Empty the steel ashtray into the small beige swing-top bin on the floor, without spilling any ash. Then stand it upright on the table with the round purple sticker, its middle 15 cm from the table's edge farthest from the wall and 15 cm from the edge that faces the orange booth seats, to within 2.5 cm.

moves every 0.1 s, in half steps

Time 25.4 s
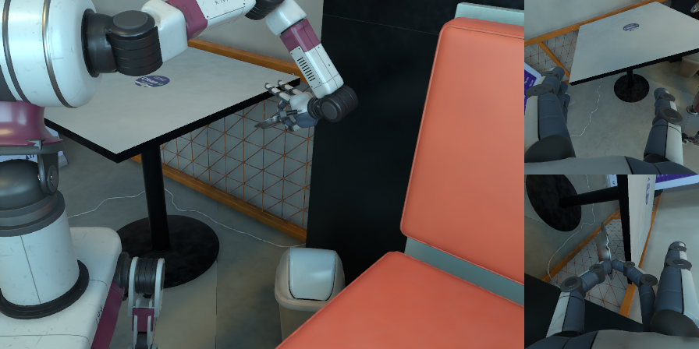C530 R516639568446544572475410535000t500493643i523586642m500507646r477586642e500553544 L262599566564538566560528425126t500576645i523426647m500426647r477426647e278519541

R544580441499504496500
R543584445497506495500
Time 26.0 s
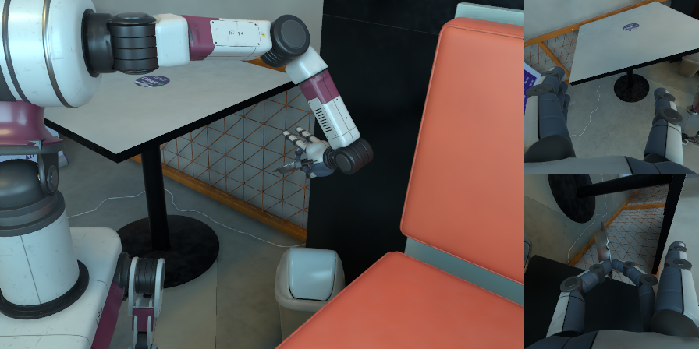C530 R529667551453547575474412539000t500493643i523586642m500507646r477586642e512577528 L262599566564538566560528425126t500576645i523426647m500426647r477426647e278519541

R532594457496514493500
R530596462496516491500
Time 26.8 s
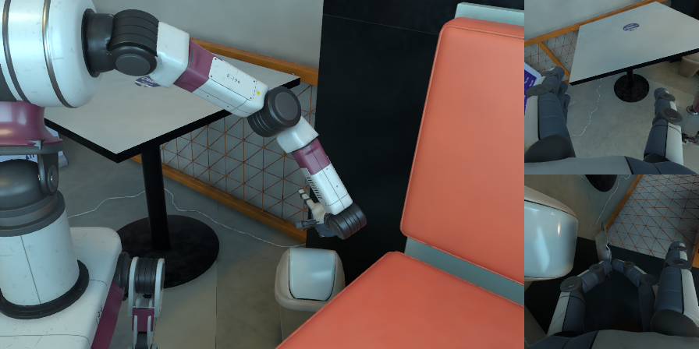C530 R541709537481555581477417551000t500492644i523587642m500506646r477587642e508612508 L262599566564538566560528425126t500576645i523426647m500426647r477426647e278519541

R509550488497516495500
R503528495
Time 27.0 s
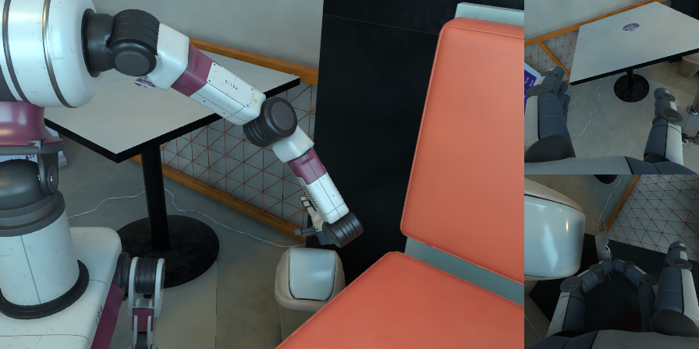C530 R542713536486556581478418553000t500492644i523587642m500506646r477587642e505617505 L262599566564538566560528425126t500576645i523426647m500426647r477426647e278519541

R500510498499504498500
hold
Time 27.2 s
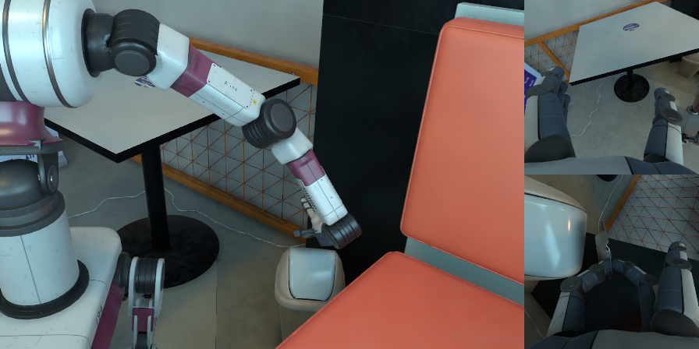C530 R543714536487557581478418553000t500492644i523587642m500506646r477587642e505618505 L262599566564538566560528425126t500576645i523426647m500426647r477426647e278519541

hold
hold
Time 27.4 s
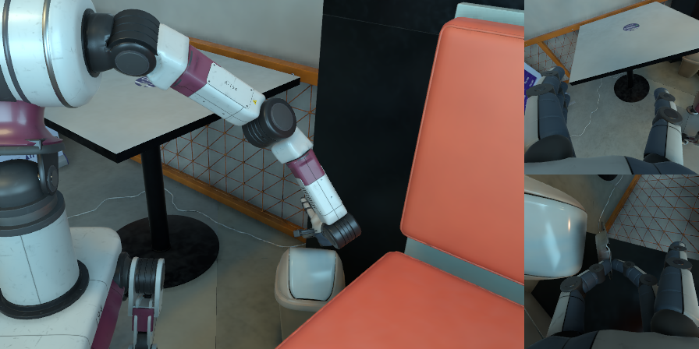C530 R543714536487557581478418553000t500492644i523587642m500506646r477587642e505617505 L262599566564538566560528425126t500576645i523426647m500426647r477426647e278519541

hold
hold
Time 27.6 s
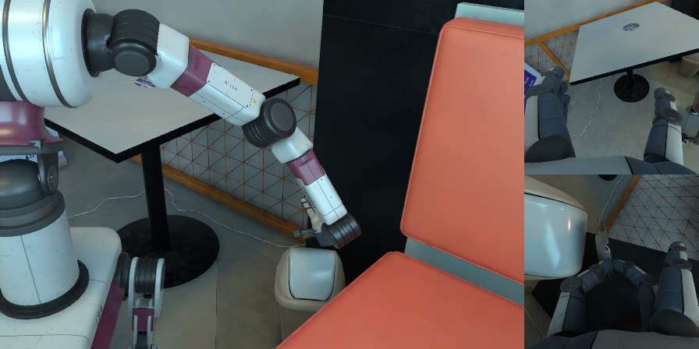C530 R543714536487557581478418553000t500492644i523587642m500506646r477587642e505617505 L262599566564538566560528425126t500576645i523426647m500426647r477426647e278519541

R500514506496500499500
R501528513493502496500
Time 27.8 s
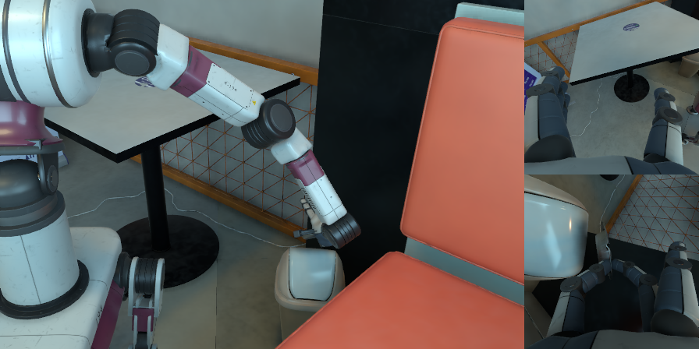C530 R543715536487558581478419554000t500492644i523587642m500506646r477587642e504618505 L262599566564538567560528425126t500576645i523426647m500426647r477426647e278519541

R499538518489502493500
R501542521487502493500m500474483
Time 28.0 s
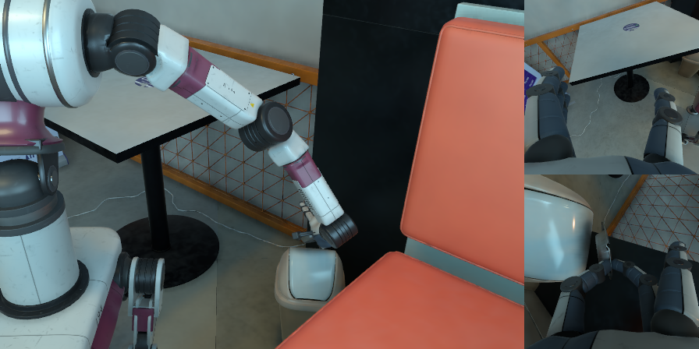C530 R543720539489562578476422558000t500492644i523587642m500506646r477587642e503620505 L262599566564538566560528425126t500576645i523426647m500426647r477426647e278519541

R499542520482504489500
R497540520477506486500
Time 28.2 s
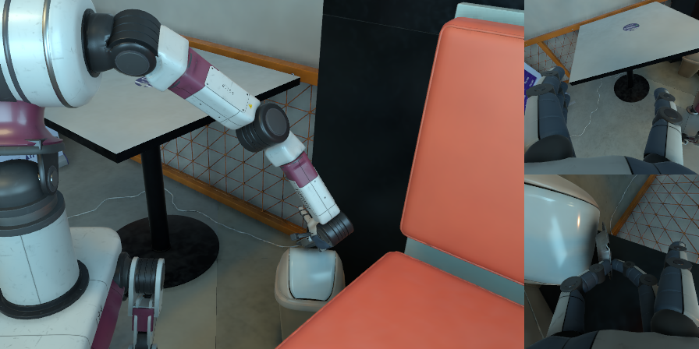C530 R543725541493568573474428564000t500492644i523587642m500506646r477587642e501621507 L262599566564538567560528425126t500576645i523426647m500426647r477426647e278519541

R495534521473506483500
R491530518472504480500
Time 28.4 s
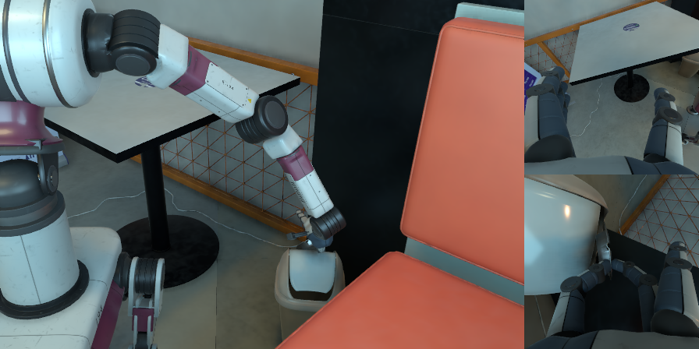C530 R542728543499575566471436571000t500492644i523587642m500506646r477587642e501619513 L262599566564538567560528425126t500576645i523426647m500426647r477426647e278519541

R491522518472504480500e499462560
R491516518471504482500
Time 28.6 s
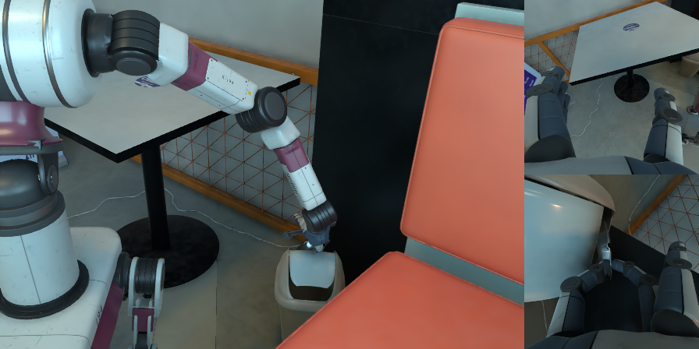C530 R541730544504579561468444576000t500492644i523587642m500506646r477587642e500615519 L262599566564538567560528425126t500576645i523426647m500426647r477426647e278519541

R492514516471504482500
R490512516472504480500
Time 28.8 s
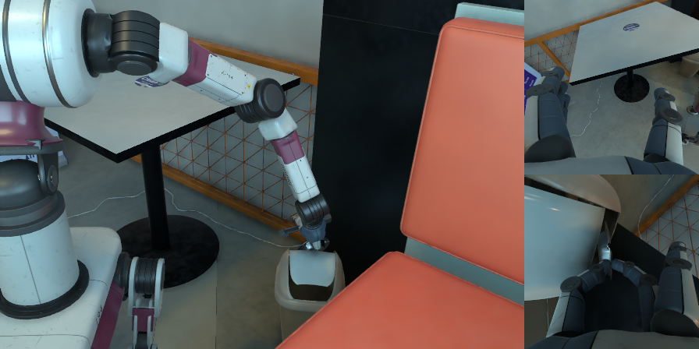C530 R541732546512586550466457583000t500492644i523587642m500506646r477587642e500612525 L262599566564538567560528426126t500576645i523426647m500426647r477426647e278519541

R490510516472504480500
R488508515472502480500
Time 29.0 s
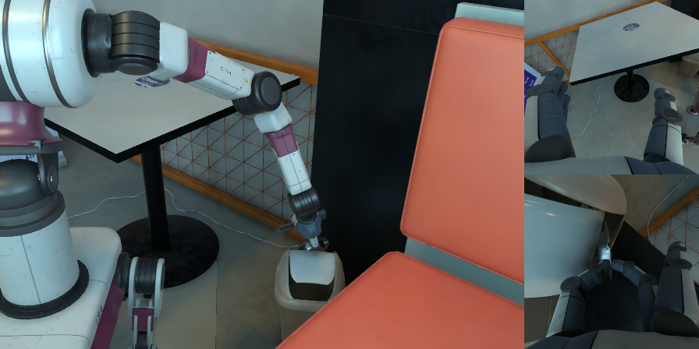C530 R540734547519590540464468588000t500492644i523587642m500506646r477587642e498609530 L262599566564538567560528426126t500576645i523426647m500426647r477426647e278519541

R490506514472502480500
R490504516472502480500
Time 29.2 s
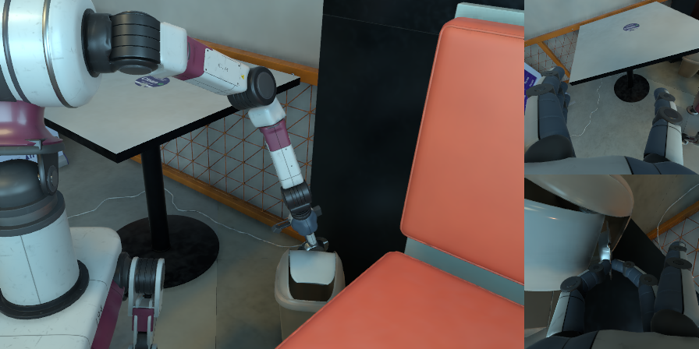C530 R539734549525592531463480591000t500492644i523587642m500506646r477587642e494608536 L262599566564538567560528426126t500576645i523426647m500426647r477426647e278519541

R490504516472502480500
R490504516472502478500
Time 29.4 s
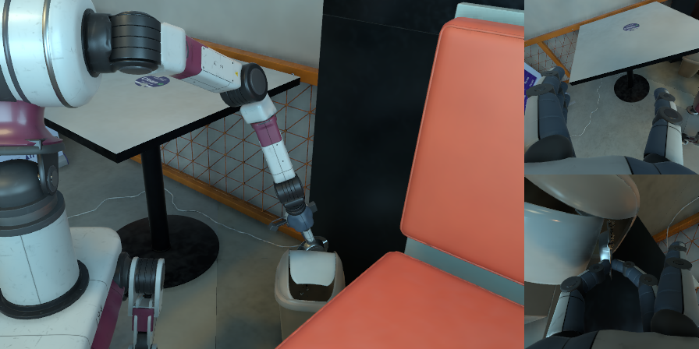C530 R538735550532593521462492592000t500492644i523587642m500506646r477587642e489608541 L262599566564538567560528426126t500576645i523426647m500426647r477426647e278519541

R490504516472502478500
R489504518472500478500
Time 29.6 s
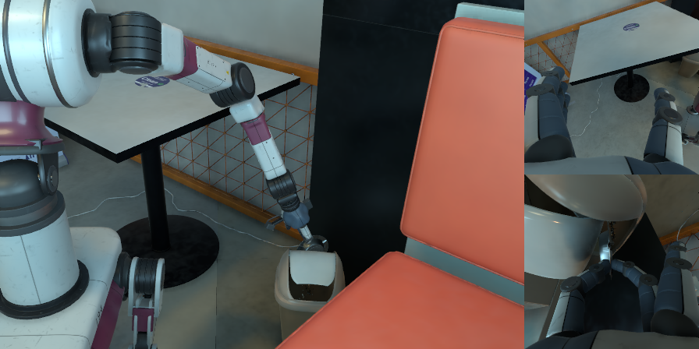C530 R537735551538592511463504593000t500492644i523587642m500506646r477587642e482609546 L262599566564538567560528425126t500576645i523426647m500426647r477426647e278519541

R491504518474500479500
R491506520474500479500
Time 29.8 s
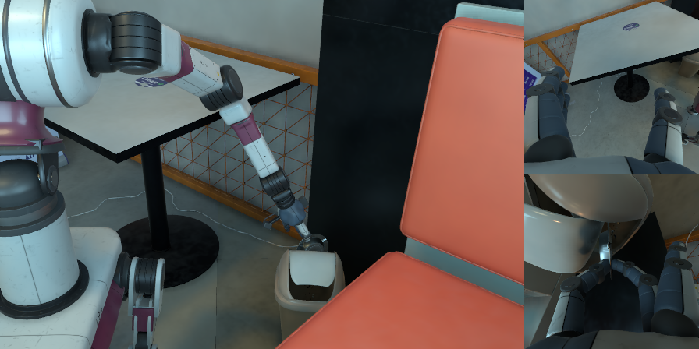C530 R536735553543590505463513592000t500492644i523587642m500506646r477587642e474612548 L262599566564538567560528425126t500576645i523426647m500426647r477426647e278519541

R489508520472498480500
R489508518472498480500
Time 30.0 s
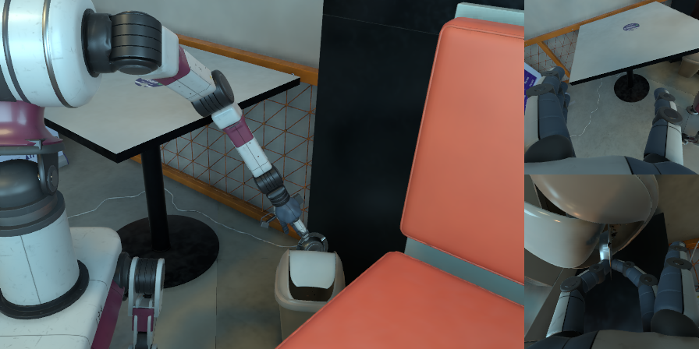C530 R536736555549587496464525590000t500492644i523587642m500506646r477587642e468616549 L262599566564538567560528425126t500576645i523426647m500426647r477426647e278519541

R492508516474496479500
R490510514476496481500
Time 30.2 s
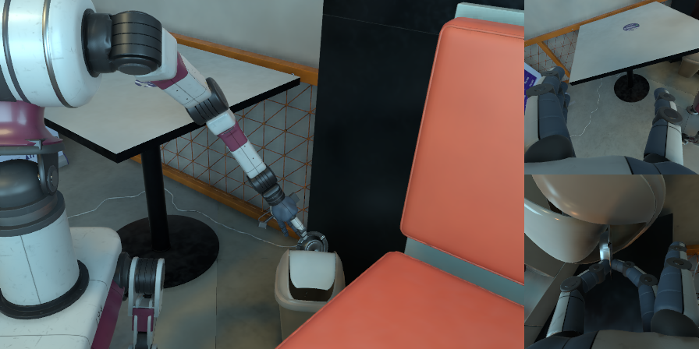C530 R535737557557581487465539585000t500492644i523587642m500506645r477587642e464621546 L262599566564538566560528425126t500576645i523426647m500426647r477426647e278519541

R491508512479498484500
R496506509485498488500
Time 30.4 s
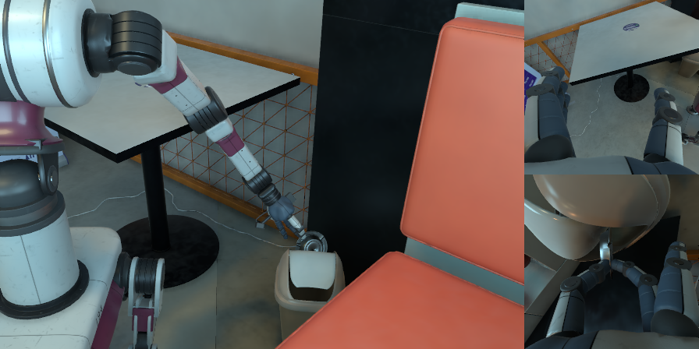C530 R534737558560578482466545583000t500492644i523587642m500506645r477587642e464625542 L262599566564538566560528425126t500576645i523426647m500426647r477426647e278519541

R497502503492498492500
R500500500497500497500
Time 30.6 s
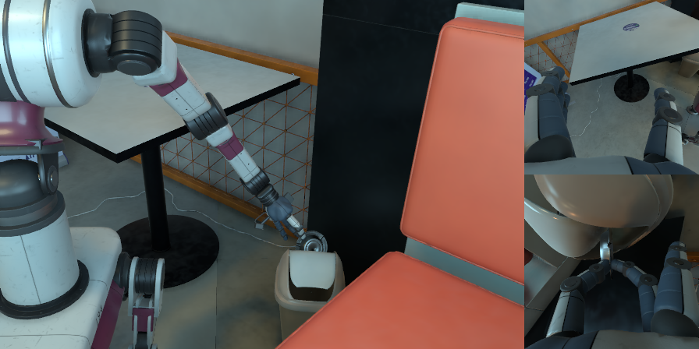C530 R534738558563575480467549581000t500492644i523587642m500506645r477587642e464628539 L262599566564538566560528425126t500576645i523426647m500426647r477426647e278519541

R500500500
hold
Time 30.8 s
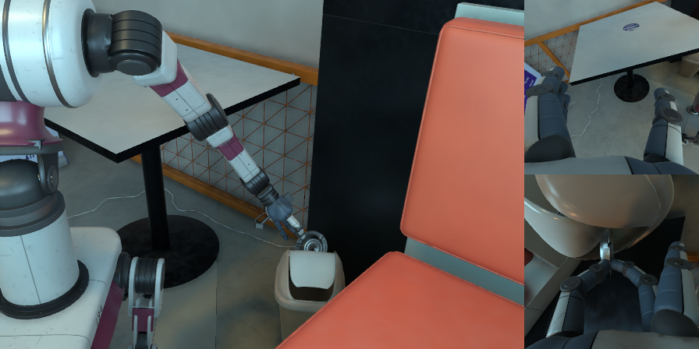C530 R534738558563575479468550581000t500492644i523587642m500506645r477587642e465629538 L262599566564538566560528425126t500576645i523426647m500426647r477426647e278519541

hold
hold
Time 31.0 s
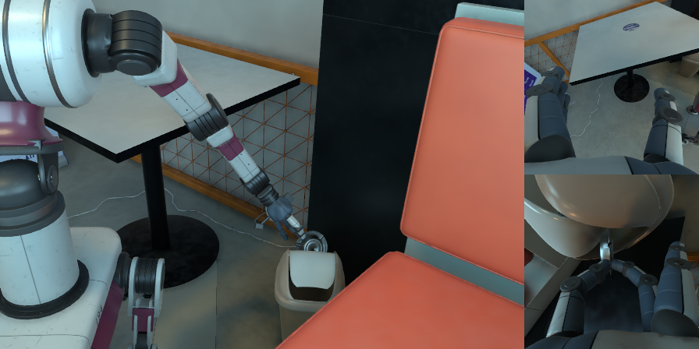C530 R534738558563575479468550581000t500492644i523587642m500506645r477587642e465629538 L262599566564538566560528425126t500576645i523426647m500426647r477426647e278519541

hold
hold
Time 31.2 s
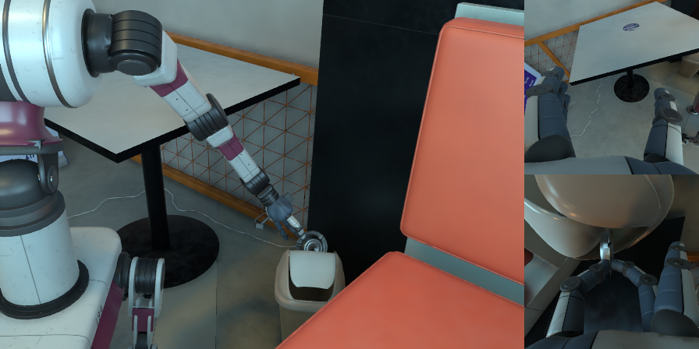C530 R534738558563575479468550581000t500492644i523587642m500506645r477587642e465629538 L262599566564538566560528425126t500576645i523426647m500426647r477426647e278519541

hold
R503490497507500504500t500509496m500475484
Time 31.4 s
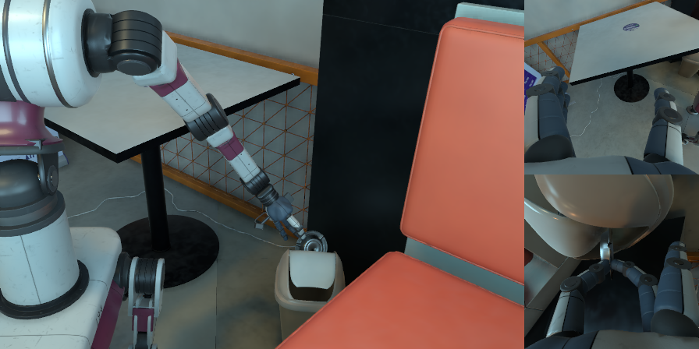C530 R534738558562575480467549581000t500492644i523587642m500506645r477587642e465629538 L262599566564538566560528425126t500576645i523426647m500426647r477426647e278519541

R506478493514502510500t500507497m500478486
R506468491517502513500m500480488
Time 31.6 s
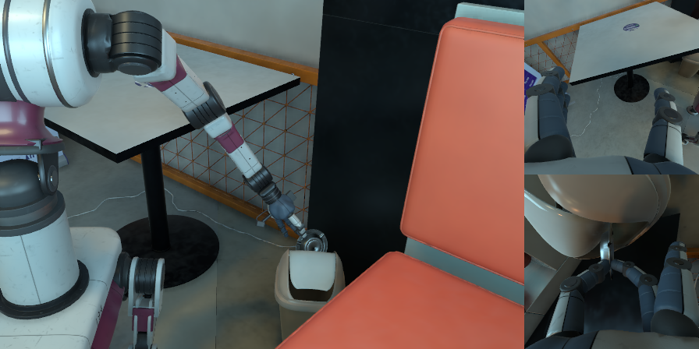C530 R534735557559579484466542584000t500491644i523587642m500506645r477587642e463623545 L262599566564538567560528425126t500576645i523426647m500426647r477426647e278519541

R507466489517502513500t500506498m500482490
R507464489517502513500m500484491
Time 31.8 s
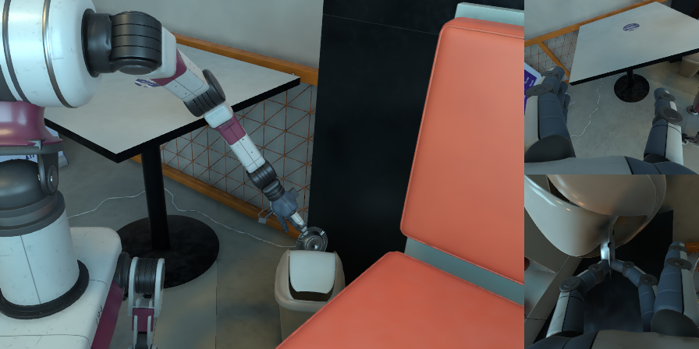C530 R535731556555583490465535587000t500491644i523587642m500506645r477587642e462617551 L262599566564538567560528426126t500576645i523426647m500426647r477426647e278519541

R507464489517502513500t500506498m500485491
R506462491517502513500t500506498m500485492
